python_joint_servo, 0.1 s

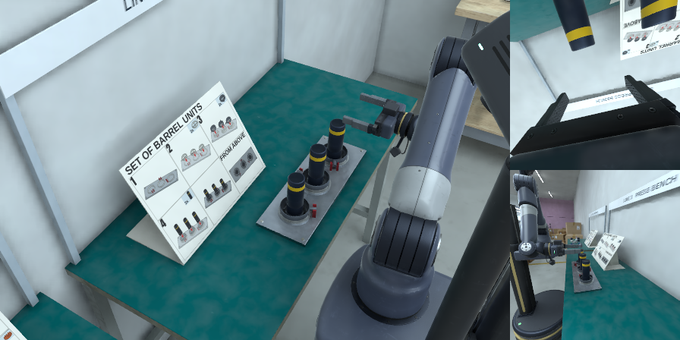R joints 84 57 90 96 86 -148, 331 -448 220, 100 -2 0, 2 100 -1, 108. Torso joints 544. Base. Camera -5 666 1069, 37 -62 -69, -86 -50 -1
arm.servo_j([1.463, 1.000, 1.573, 1.675, 1.499, -2.590])
arm.gripper.move(0.108)
torso.move(0.544)
base.move(0.000, 0.000, 0.000)

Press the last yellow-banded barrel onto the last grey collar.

arm.servo_j([1.517, 0.955, 1.584, 1.620, 1.532, -2.553])
arm.gripper.move(0.110)
